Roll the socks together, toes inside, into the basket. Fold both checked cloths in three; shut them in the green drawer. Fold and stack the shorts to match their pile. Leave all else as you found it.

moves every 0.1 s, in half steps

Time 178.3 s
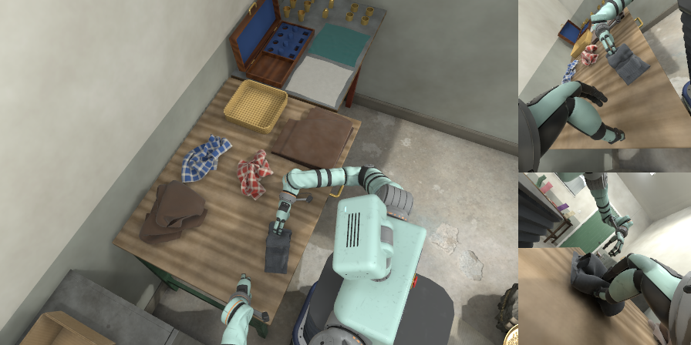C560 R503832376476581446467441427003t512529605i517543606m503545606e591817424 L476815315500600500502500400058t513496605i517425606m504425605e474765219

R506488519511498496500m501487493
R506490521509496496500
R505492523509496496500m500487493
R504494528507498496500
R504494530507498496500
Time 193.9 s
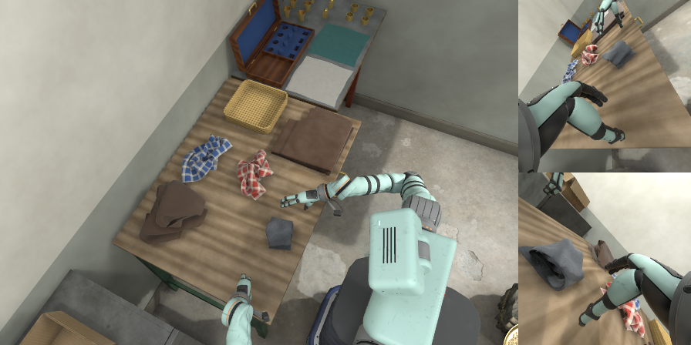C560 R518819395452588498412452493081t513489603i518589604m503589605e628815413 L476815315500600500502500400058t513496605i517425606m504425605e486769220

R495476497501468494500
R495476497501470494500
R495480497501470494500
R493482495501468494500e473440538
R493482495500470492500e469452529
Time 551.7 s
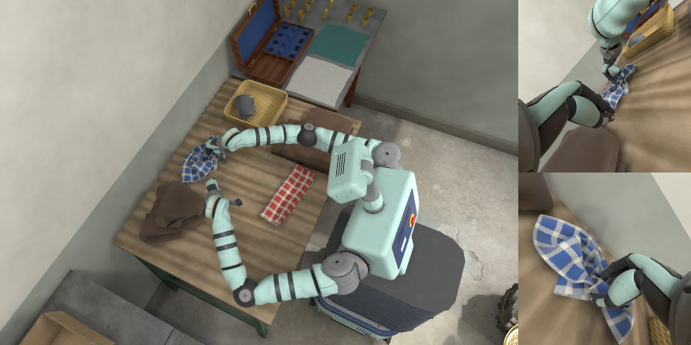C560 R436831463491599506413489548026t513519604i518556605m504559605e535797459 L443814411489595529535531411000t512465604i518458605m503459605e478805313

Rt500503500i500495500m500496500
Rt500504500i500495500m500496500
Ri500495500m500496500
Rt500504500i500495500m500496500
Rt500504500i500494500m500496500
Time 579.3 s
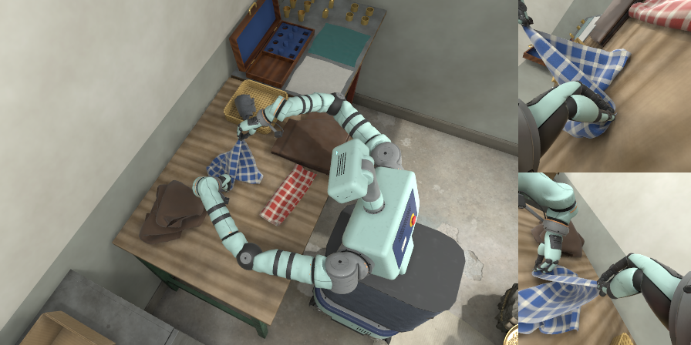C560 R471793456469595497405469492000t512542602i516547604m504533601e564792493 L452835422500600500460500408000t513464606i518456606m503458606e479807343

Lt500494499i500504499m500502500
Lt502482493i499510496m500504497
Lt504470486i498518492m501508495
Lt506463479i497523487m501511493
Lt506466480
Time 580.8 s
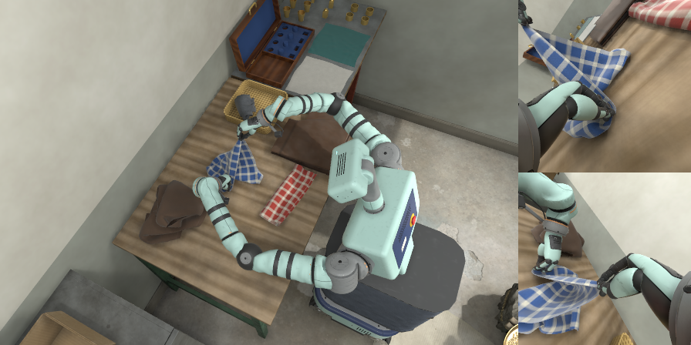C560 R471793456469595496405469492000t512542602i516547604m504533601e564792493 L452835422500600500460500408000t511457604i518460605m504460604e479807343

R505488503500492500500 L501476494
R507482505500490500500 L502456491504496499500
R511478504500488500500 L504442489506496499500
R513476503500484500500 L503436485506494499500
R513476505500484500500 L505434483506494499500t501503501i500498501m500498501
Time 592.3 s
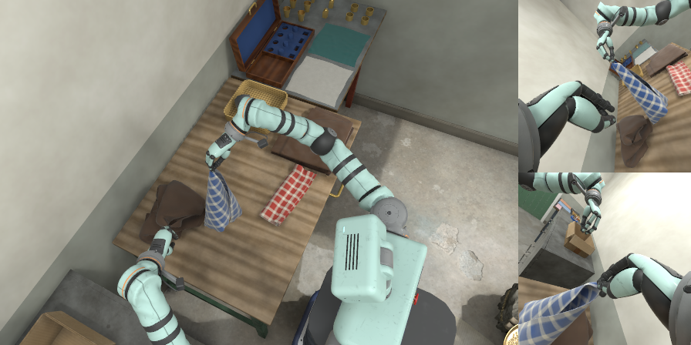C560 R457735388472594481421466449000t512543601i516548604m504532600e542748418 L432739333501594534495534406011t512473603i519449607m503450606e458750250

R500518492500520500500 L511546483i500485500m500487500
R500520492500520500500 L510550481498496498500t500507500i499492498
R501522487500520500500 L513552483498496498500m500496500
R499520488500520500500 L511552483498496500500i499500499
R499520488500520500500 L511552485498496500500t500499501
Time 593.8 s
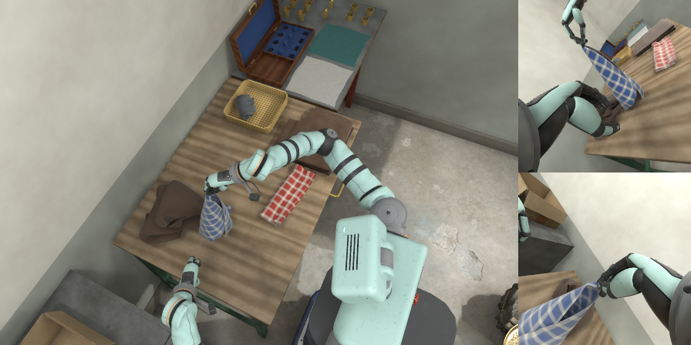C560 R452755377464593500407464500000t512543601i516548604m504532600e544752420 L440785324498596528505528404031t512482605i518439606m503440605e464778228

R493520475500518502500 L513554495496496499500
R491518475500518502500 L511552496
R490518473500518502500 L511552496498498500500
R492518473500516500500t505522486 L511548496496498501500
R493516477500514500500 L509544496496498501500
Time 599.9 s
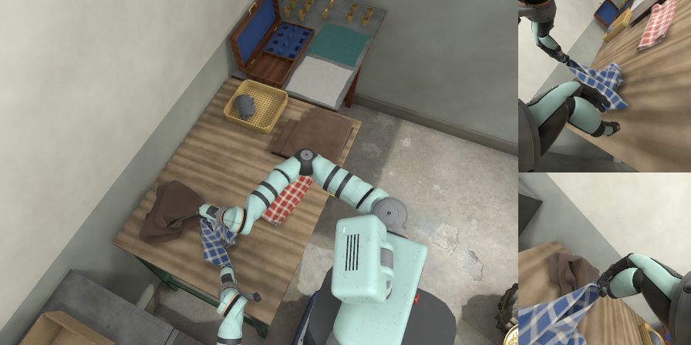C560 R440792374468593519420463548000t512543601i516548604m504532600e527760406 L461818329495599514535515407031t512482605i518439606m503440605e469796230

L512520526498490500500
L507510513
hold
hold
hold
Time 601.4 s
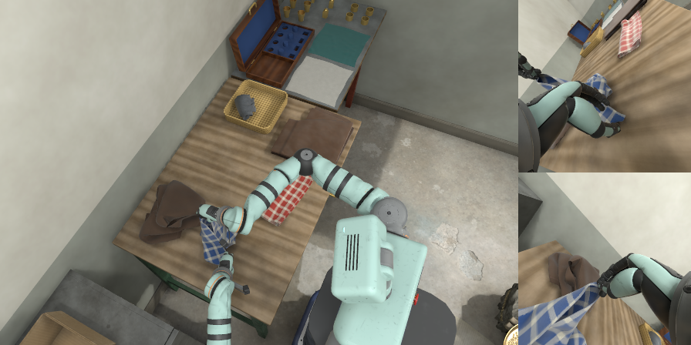C560 R440792374468593519420463548000t512543601i516548604m504532600e527760406 L460823339499600508501508400036t512485605i518436606m503437605e466795241

L498506511496524499500
L498506511496526501500
L498506511498526500500
L498506511498526500500
L498506509496526501500
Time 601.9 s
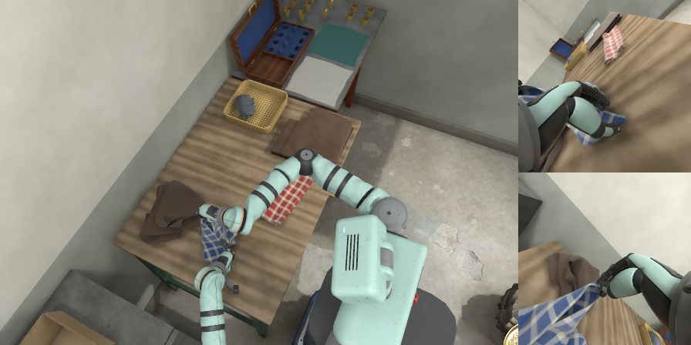C560 R440792374468593519420463548000t512543601i516548604m504532600e527760406 L459826342501600505476505403036t512485605i518436606m503437605e465795247

L498506509494524501500
L500508508495524503500
L501512506496526503500
L501514504496524503500
L501518504496520501500
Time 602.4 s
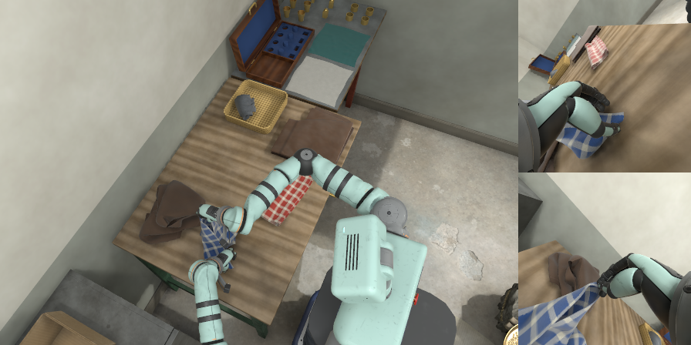C560 R440792374468593519420463548000t512543601i516548604m504532600e527760406 L458830344500600501454501411036t512485605i518436606m503437605e465794254

L502524502498516500500
L502526500500512502500
L502516500500506500500
hold
hold
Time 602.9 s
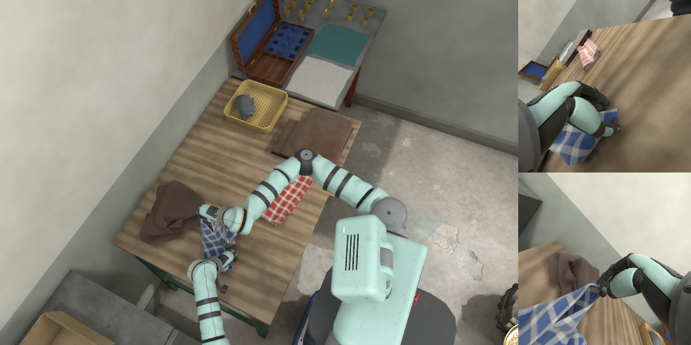C560 R440792374468593519420463548000t512543601i516548604m504532600e527760406 L458835344500600500448500415036t512485605i518436606m503437605e466796257

L502496498500500502500
hold
Lt500496500i499504500m500503500
Lt500494500i499506500m500505500
Li500506500m500505500
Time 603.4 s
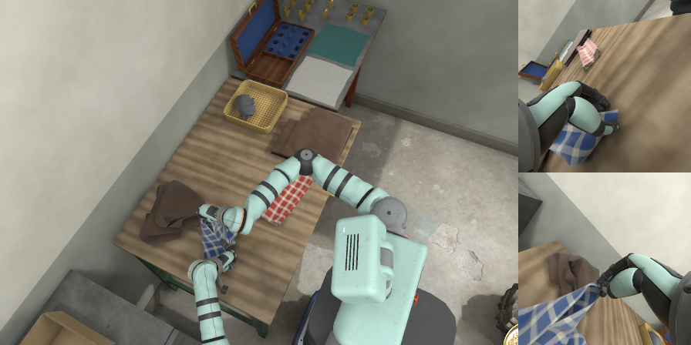C560 R440792374468593519420463548000t512543601i516548604m504532600e527760406 L458835344500600500447500415028t512481605i517440606m503440605e466796257

Lt500495500i500506500m500505500
Lt500496500i500506500m500505500
Lt500496500i500506500m500506500
Lt500496500i500506500m500506500
Lt500496500i500506500m500506500
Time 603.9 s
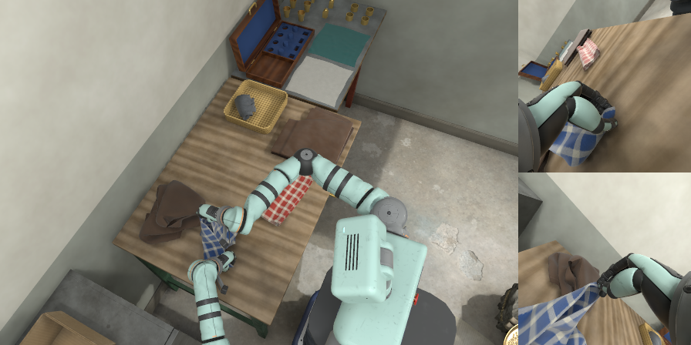C560 R440792374468593519420463548000t512543601i516548604m504532600e527760406 L458835344500600500447500415014t513475605i518449606m503448606e466796257

Lt500495500i500507500m500506500
Lt500495500i500507500m500506500
Lt500495500i500507499m500506500
Lt500495500i500508498m500506500
Lt500494500m500506500
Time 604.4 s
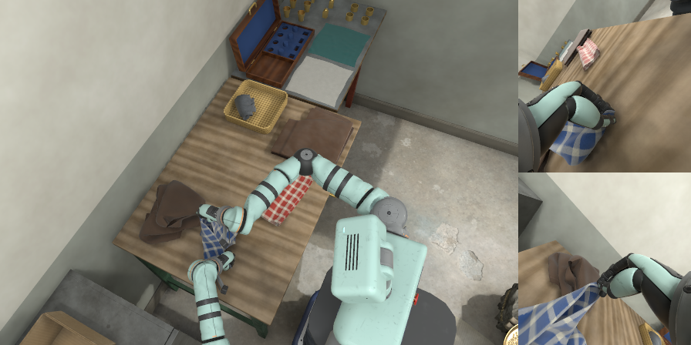C560 R440792374468593519420463548000t512543601i516548604m504532600e527760406 L458835344500600500447500415000t512470605i518458606m503457606e466796257

Lt500493499m500506499
Lt500492499
Lt502483494i498510496m501506497
Lt503471487i497518491m502510494
Lt505463479i496524486m502514492
Li497524486
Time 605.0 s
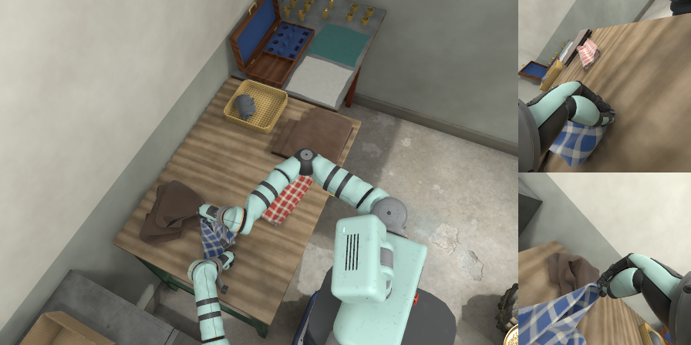C560 R440792374468593519420463548000t512543601i516548604m504532600e527760406 L458835344500600500447500415000t512467605i518460605m502460606e466796257

Lm503512493
Li496522487m502513492
hold
hold
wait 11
L503480495502498498500
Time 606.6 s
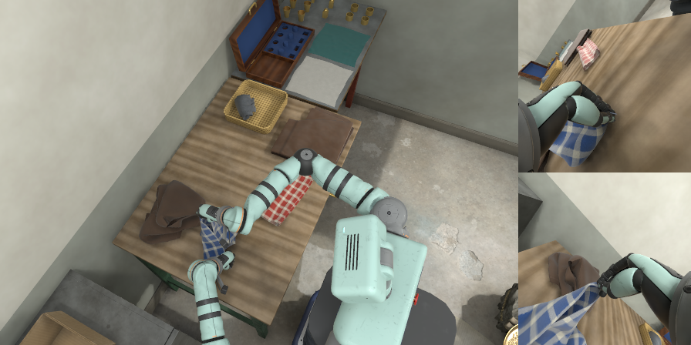C560 R440792374468593519420463548000t512543601i516548604m504532600e527760406 L458834344500600500448500415000t512467605i518462604m504461606e466796257

L503462493505494497500
L502456491505492497500
L502458489505494497500
L503472493
hold
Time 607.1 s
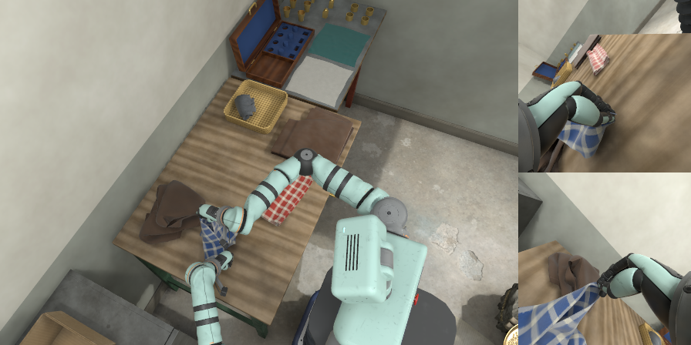C560 R440791374468593519420463548000t512543601i516548604m504532600e527760406 L458825342502600505452505413000t512467605i518462604m504461606e464793252

hold
hold
R509494502500494500500 L501486496502496500500
R515488505500488500500 L499476488504494499500
R522484510500482500500 L496466482504494497500
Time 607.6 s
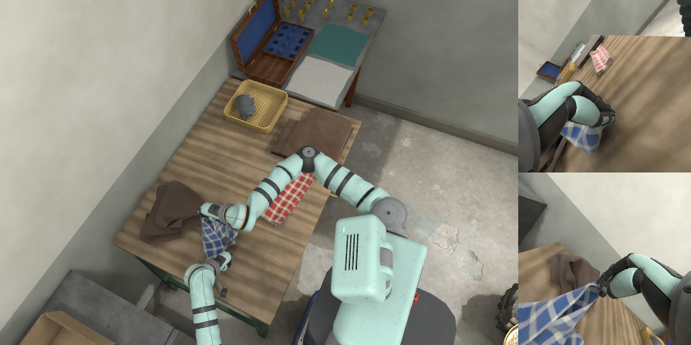C560 R442790374467593517417463542000t512543601i516547604m504532600e529759409 L457822341503600507454507411000t512467605i518462604m504461606e464792250

R527480511500478500500 L494456481505492497500e498492482
R529476512500474500500 L494450479505490497500
R531474512500472498500 L493446477505490497500
R533472511500472498500 L494444479507490496500
R531472512498472498500 L494444479507488496500
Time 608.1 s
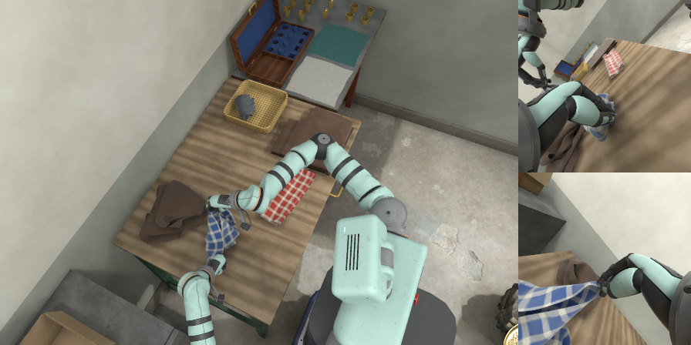C560 R450784377464593508409463520000t512543601i516547604m504532600e541756419 L455808335505599513463514408000t512467605i518462604m504461606e463788243

R531470512498472498500 L494442481507488496500
R533468509500474498500 L494440483505490497500
R534466507500474500500 L494438483506490499500
R535464509498476500500 L494438481508490498500
R537462509498476500500 L494436483508492498500
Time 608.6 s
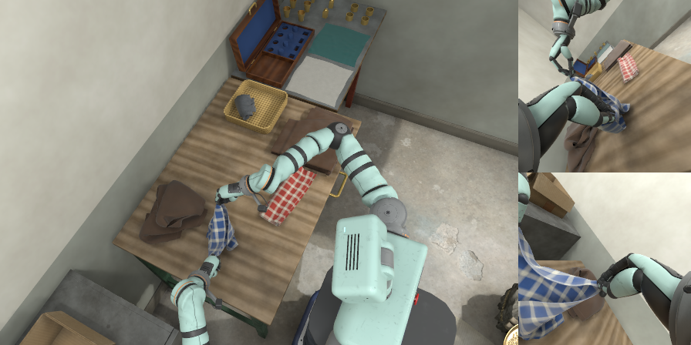C560 R457777380464593500407464500000t512543601i516547604m504532600e554752426 L453794331505598519472520406000t512467605i518462604m504461606e462781236

R536460507500476500500 L495434485505490497500
R536458507500476500500 L495436485505490497500
R536458505498476500500 L495434485508490498500
R533456503498476500500 L497434486508490498500
R531454502500478500500 L498434490506492499500
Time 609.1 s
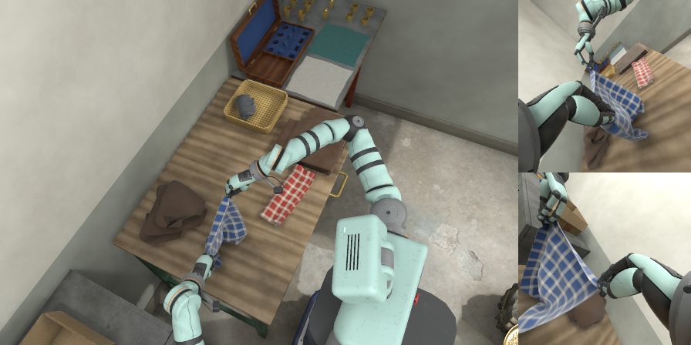C560 R468765381464593490410463476000t512544601i516547604m504532600e565747429 L451774327505596527482527405000t512467605i518462604m504461606e461772232

R529454500500478502500 L498434492506490499500
R526454499498478502500 L501434494508490498500
R526454497498480500500 L503434493508490498500
R526452497498480500500 L503434493508490498500
R524452497498480502500 L503432493510490500500
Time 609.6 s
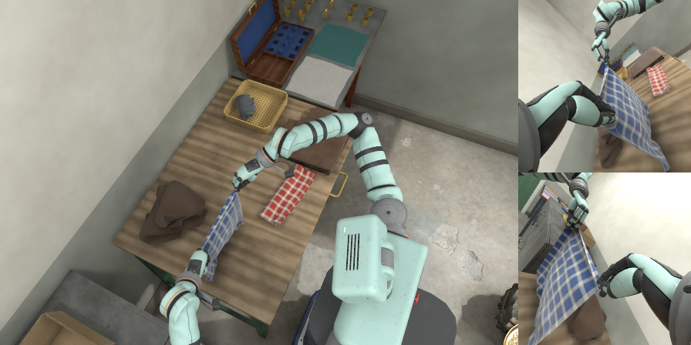C560 R475752380465592482418461459000t511544601i517548604m504532599e571744430 L451756326503594534491534406000t512467605i518462604m504461606e461763230

R522452497500482502500 L503434493510490500500
R520454496500484500500 L505438495508492500500
R516456497498484500500 L505444495508492498500
R514464497498486500500e493492497 L503454495506492499500e500492500
R511474496500490500500 L503464495504494501500e499492504
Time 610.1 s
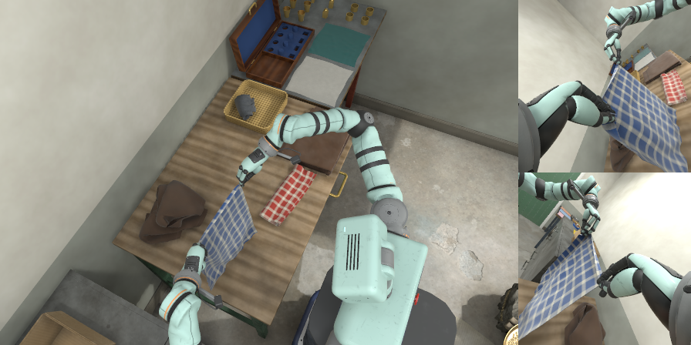C560 R479741379466591476425459448000t511545600i517549605m504532599e571742429 L452742325501592540498540408000t512467605i518462604m504461606e461756230

R505484497 L501480496
hold
hold
hold
hold
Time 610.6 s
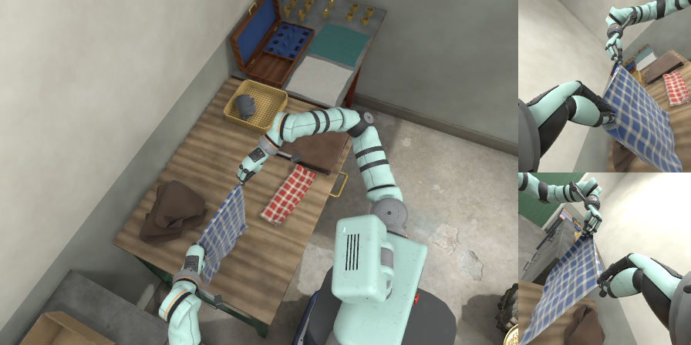C560 R479740379467591476426459447000t511546600i517549605m504532599e570742429 L452740325500591540498540409000t512467605i518462604m504461606e461755231

hold
hold
hold
hold
hold
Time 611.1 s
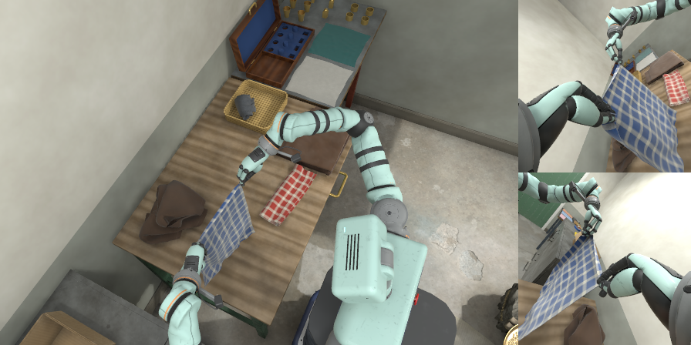C560 R479740379467591476426459447000t511546600i517549605m504532599e570742429 L452740325500591540498540409000t512467605i518462604m504461606e461755231

hold
hold
hold
hold
hold
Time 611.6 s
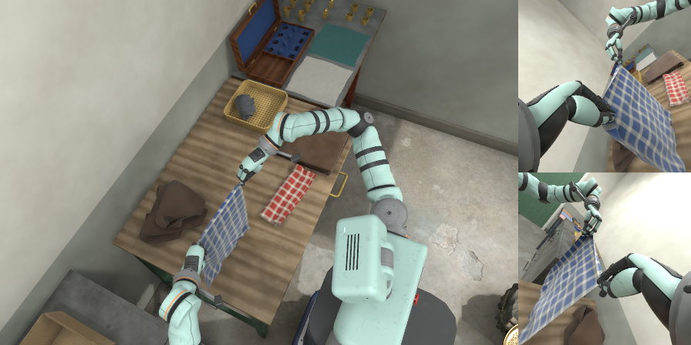C560 R479740379467591476426459447000t511546600i517549605m504532599e570742429 L452740325500591540498540409000t512467605i518462604m504461606e461755231

hold
hold
hold
hold
hold
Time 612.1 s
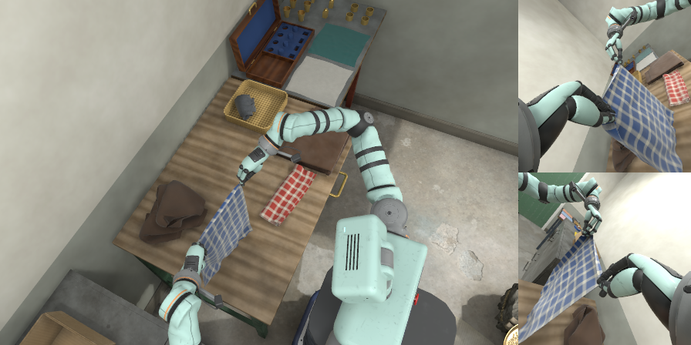C560 R479740379467591476426459447000t511546600i517549605m504532599e570742429 L452740325500591540498540409000t512467605i518462604m504461606e461755231

hold
hold
hold
hold
hold
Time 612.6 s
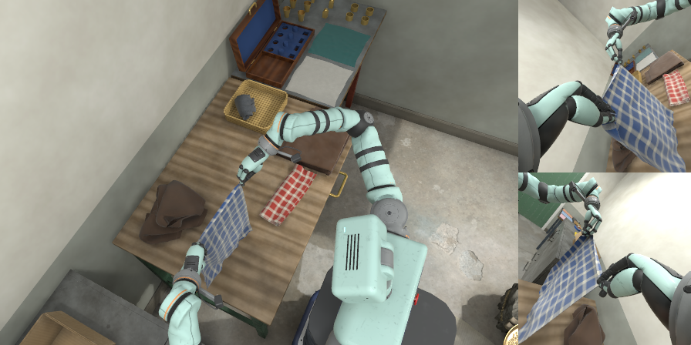C560 R479740379467591476426459447000t511546600i517549605m504532599e570742429 L452740325500591540498540409000t512467605i518462604m504461606e461755231

hold
hold
hold
hold
hold
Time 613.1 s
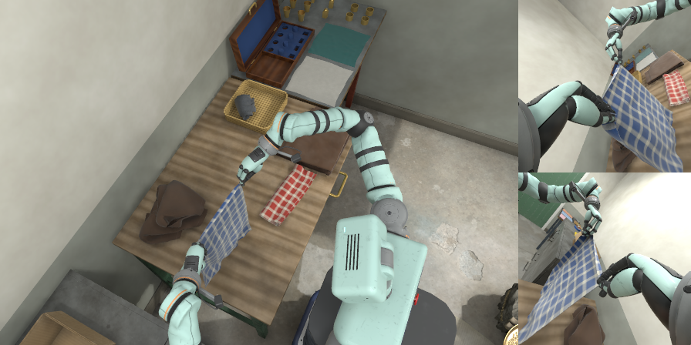C560 R479740379467591476426459447000t511546600i517549605m504532599e570742429 L452740325500591540498540409000t512467605i518462604m504461606e461755231

hold
hold
hold
R514498497502500498500 L513496495
R529496490502498498500 L529494490498500498500
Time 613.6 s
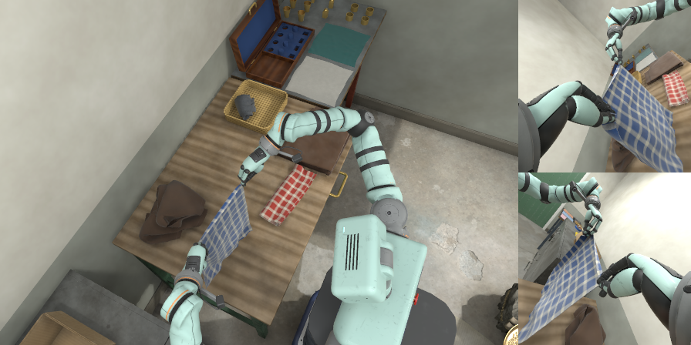C560 R481740378467591476426459446000t511546600i517549605m504532599e571741429 L454740325500592540499540408000t512467605i518462604m504461606e461755230

R543492483504498497500 L544492485496502499500
R553492479503496495500 L555492480496502501500
R558494475503494495500 L561494477496502501500
R560496473505494493500 L562496475494504499500
R561498471505494493500 L564498472492504500500
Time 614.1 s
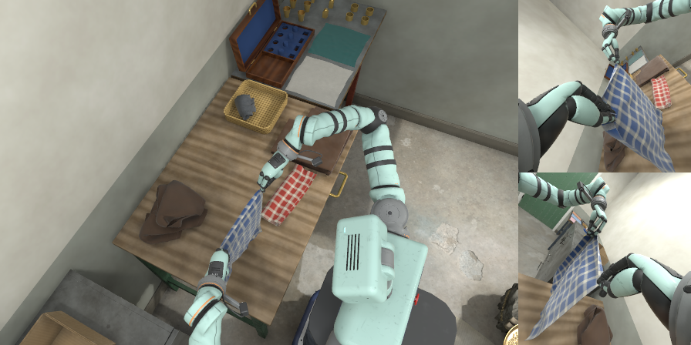C560 R496739372471593478427464442000t511546600i517549605m504532599e579739430 L469739319501593536496536407000t512467605i518462604m504461606e464751224

R565500468503494493500 L565500470494506499500
R570504465503492493500 L570502465494508499500
R574506462505490493500 L576508462494508499500
R572512462505490493500 L572512464494510499500
R562516466505492493500 L563516468492510500500
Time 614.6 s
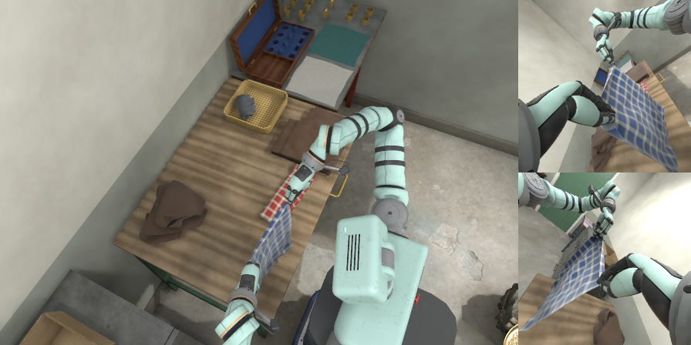C560 R515741363477595480431469435000t511546600i517549605m504532599e591736429 L488741310503595531489531405000t512466605i518462604m504461606e469747216

R541522479503492495500 L543522479494508499500
R517530492501494496500e516502499 L518530490496506499500
R493544504501500496500e504506501 L493544504496502499500
R474556514502504498500e493514506 L472556514498496500500
R463554520500506500500e485518507 L463554518502494500500
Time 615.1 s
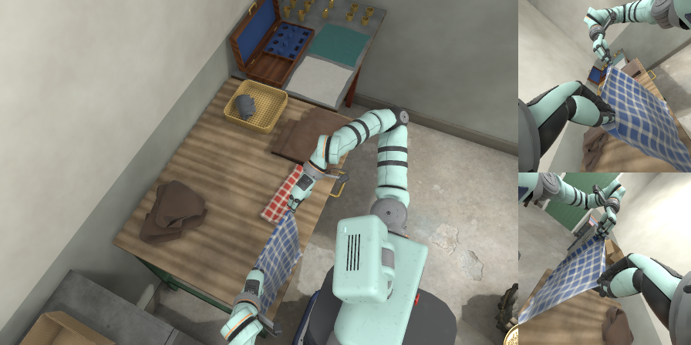C560 R514753363480596481431472434000t511546600i517549605m504532599e595738429 L488753310503596528489528405000t512466605i518462604m504461606e470751213

R459546521498508502500e485516507 L461546518502492500500
R457540521497510505500 L457540521504490501500
R454534524497512505500 L454534524506488501500
R450532527499512504500 L448532525506488501500
R449530529499512504500 L446530526506488501500
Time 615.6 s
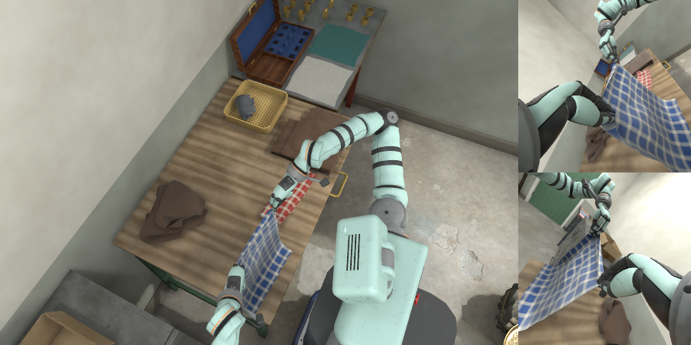C560 R502764369476595480426468440000t511546600i517549605m504532599e590743431 L475764316501595532497532405000t512466605i518462604m504461606e468761215

R449532529497512505500 L448530525504488501500
R449532527497512505500 L448532525504488501500
R450532527499514504500 L450530525504488501500
R452532526499514504500 L452532524504486501500
R452532526499512504500 L452532522505486503500e494540522
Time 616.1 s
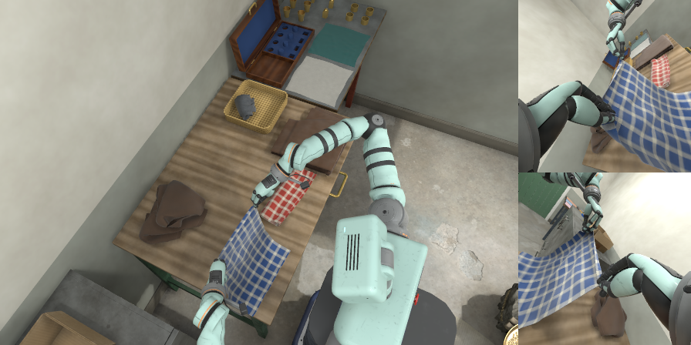C560 R486774377470593480421464451000t511546600i517549605m504532599e582749432 L459775325497593535508536407000t512466605i518462604m504461606e466769219

R450534525499512504500 L450532523505488503500
R450534525499514504500 L450532525506488501500
R452534526499514506500 L450534525506486501500
R452534526499514504500 L452534522504486501500
R452534526501514504500 L452532522505486503500
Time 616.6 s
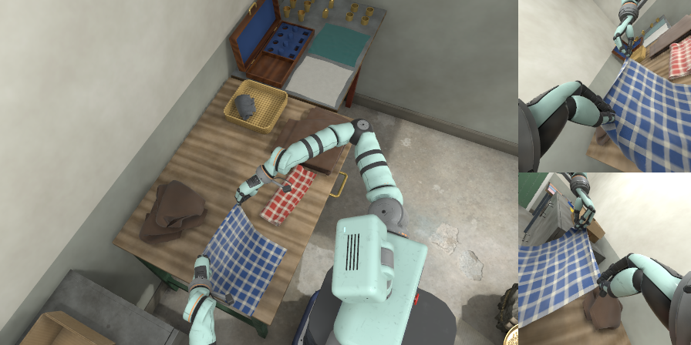C560 R471785384465592482417460461000t511546600i517549605m504532599e573757432 L445785332493592539518539410000t512466605i518462604m504461606e464779226

R452536526501512504500t505519488 L452534522503488504500
R454536526500512502500 L452536522502488502500
R454536526500512502500 L450534523502488500500
R452536526500510502500t505518488 L452534522500488502500
R453538528500510500500 L454536522500488502500
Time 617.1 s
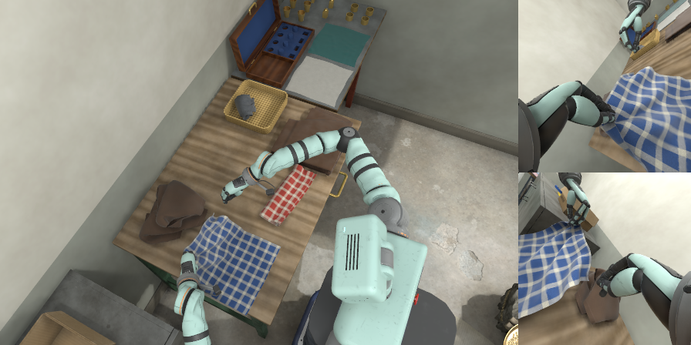C560 R458796391462591485414459469000t511547600i517547604m504532600e564765430 L431796338489592539526540412000t512466605i518462604m504461605e464786234

R454536526502512500500 L454536524502490502500
R454536524502512502500 L454536524502490502500
R454538522500510502500 L454536524500490500500
R457536521500510502500m500499500e461522482 L458534523500490500500
R461532520500508502500 L461530520500490502500
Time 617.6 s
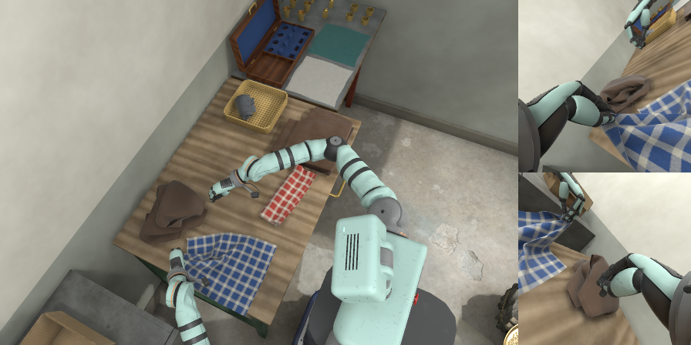C560 R445807398461591489412459476000t511547600i517546604m504532600e555772426 L418807345486592538534540415000t512466605i518462604m504461605e464791243

R468524515500508500500 L468524515500492502500
R478516511t504512493i500487494m500502501 L480516510500494502500
R491506504502504502500t503504497i501493498m499505502 L491506506
Rt501496500i501499500m499508503
R502496500t500490502i500503502m498509504
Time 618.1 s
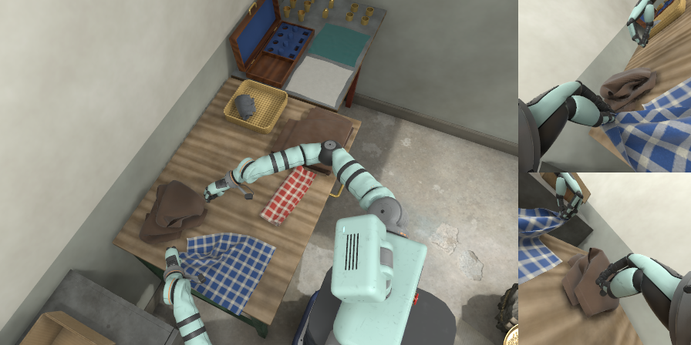C560 R441811400460591491411459479000t512546599i519547605m504534599e550774424 L414811347484591537536541416000t512466605i518462604m504461605e464793248

R502496500500500500500
Ri500501501
Rt498494502
Rm500502501
R503496495t498496501i500500499m500502500 L505494495500502500500
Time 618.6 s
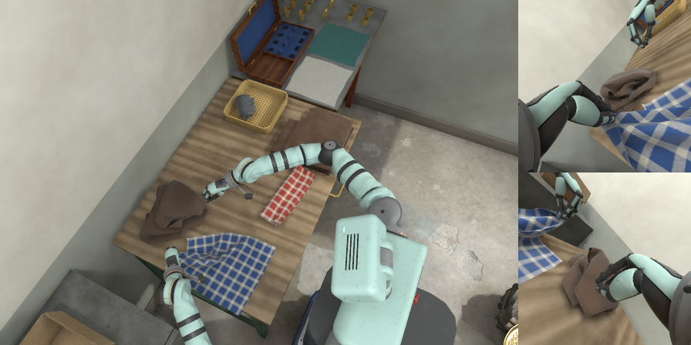C560 R440811400460591491411459479000t513539601i519549606m503541603e550774424 L414811347484591537536541416000t512466605i518462604m504461605e464793248

R504496489501500496500t498490502i499504500m500508501 L510492490498506500500
R506496480501502494500t498482502i499510500m499514501 L517490482496510499500
R508496472502502491500t499480502i499512500m500516501 L525488474496514499500
R509498465503502487500i500509500m501514501 L531484471496518499500
R509498463503502485500t501493501 L534482466493522497500
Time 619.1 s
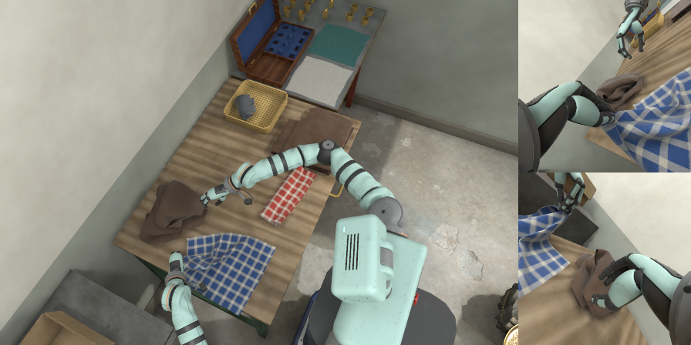C560 R442811394468595493408468480030t511518604i518561606m503559605e548773423 L420808341489593535525537411000t512466605i518462604m504461605e464791243

R509498463503502485500 L534482466491522498500
R509498463503502487500 L532484467493522497500
R508496468502502489500 L529486471493520497500
R507496476502502491500t501501500 L522488479496516499500
R507498484503500493500 L515490485498510498500
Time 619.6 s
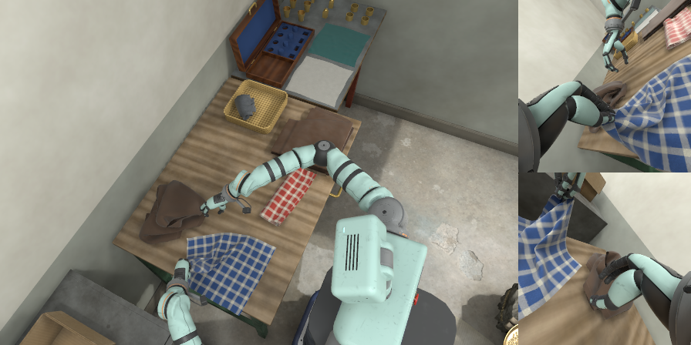C560 R444812386478598496404478481033t512517604i518562606m503562605e544770421 L427806334496595532510532406000t512466605i518462604m504461605e464788236

R504498491 L509494492
hold
hold
hold
R502494500 L504494499
hold
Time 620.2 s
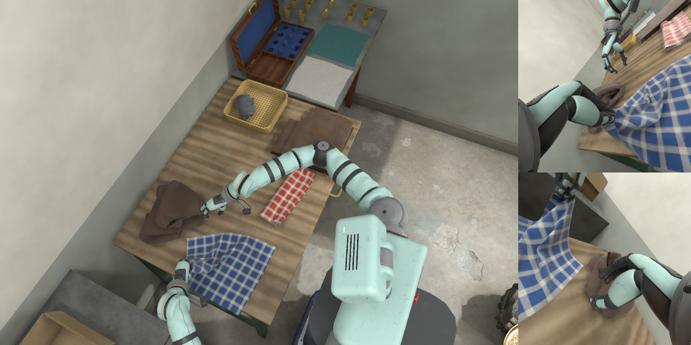C560 R444811385479598496404479480032t512517604i518562606m503562605e544769420 L428805333497595531509531405000t512466605i518462604m504461605e464787235

R504494499e495506503 L502494500e493510506
Re493512508 Le489514506
R502496500e491516508 Le484516503
Re492516510 L502492500e482516502
Re490522512 Le480520502
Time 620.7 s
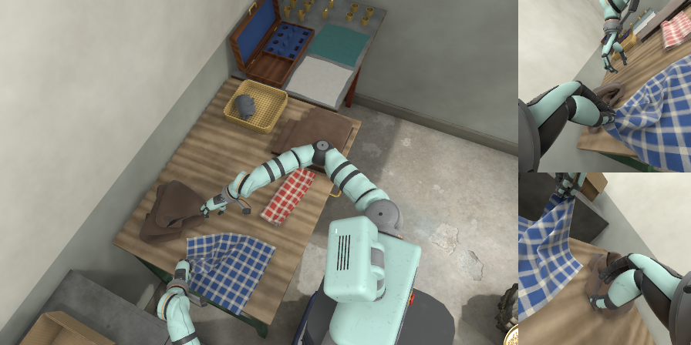C560 R444811385479598496404479480032t512517604i518562606m503562605e543772423 L428805333497595531509531405000t512466605i518462604m504461605e461791235

Re490522512 Le478520505
Re488524513 L502492500e478522505
Re488526513 Le477524505
Re486528513 Le477526507
Re486528511 Le477526507
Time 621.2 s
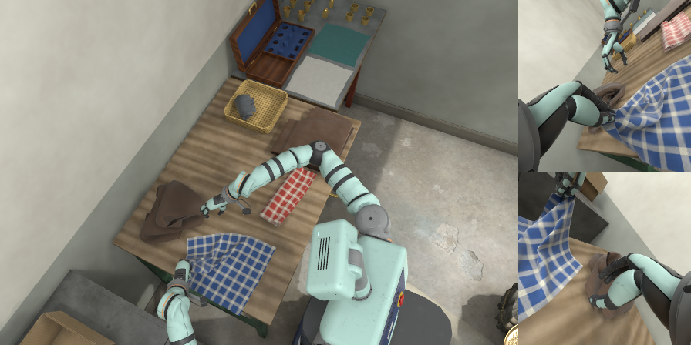C560 R444811385479598496404479480032t512517604i518562606m503562605e541779427 L428805333497595531509531405000t512466605i518462604m504461605e455797234

Re486528509 L504496499e479524506
Re488526509 Le481522508
R502496500e487524507 L504496499e484520510
R502500500e487522505 Le486518509
Re489518504 L502500500e488516509
